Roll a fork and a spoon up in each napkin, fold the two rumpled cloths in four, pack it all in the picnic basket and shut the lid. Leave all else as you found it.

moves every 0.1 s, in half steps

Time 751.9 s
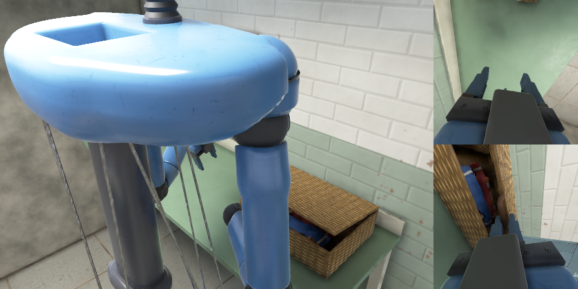C528 R550687485569535564526406524017e524652371 L485684557524594524433534434071e443657474

R495536495
R495534495
R495532495498500502500
R495530495
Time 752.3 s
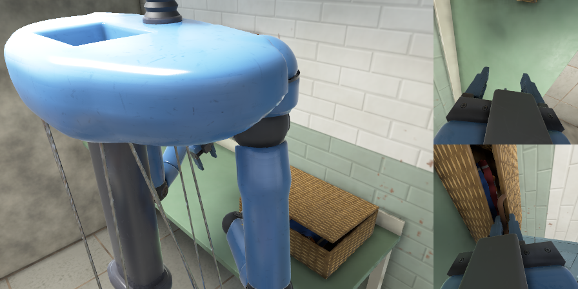C528 R549693484569536563526407525017e524652371 L485684557524594524433534434071e443657474

R496526497
R498522498
R498518498
R498516498
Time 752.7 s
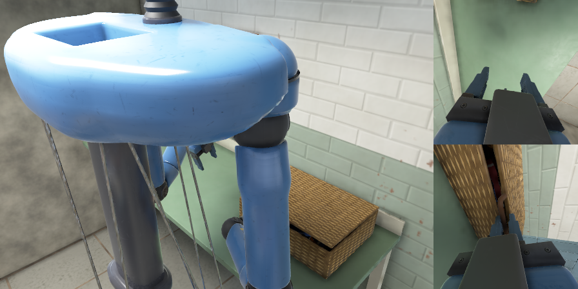C528 R548699484568536563527407525017e525653372 L485684557524594524433534434071e443657474

R498516500
R498516500500500502500
R498514500
R500512498
